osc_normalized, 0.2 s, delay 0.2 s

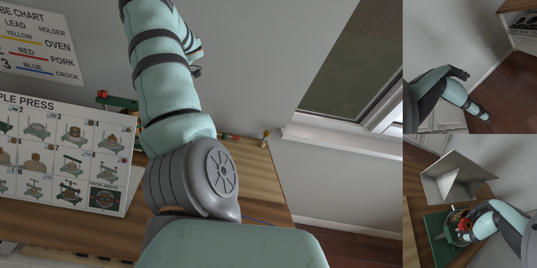R 230 -653 1022, 0 0 -100, 87 50 0, 28, tips 13 18 104, 18 59 105, 3 59 105. L 395 397 1072, 0 0 -100, -100 0 0, 81, tips 13 10 103, 18 -89 104, 3 -89 105. Base. Head -85 38. Camera 86 -86 1344, -3 -79 -62, -98 -9 17

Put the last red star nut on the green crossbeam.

[-0.004, -0.003, 0.002, 0.000, 0.000, 0.000, 0.67, 0.000, 0.000, 0.000, 0.000, 0.000, 0.000, 0.000, 0.000, 0.000, 0.000, 0.000, 0.000, 0.000, 0.000, 0.000, -1.00, 0.000, 0.000, 0.000, 0.000, 0.000, 0.000, 0.000, 0.000, 0.000, 0.000, 0.000, 0.000, 0.000, 0.000]
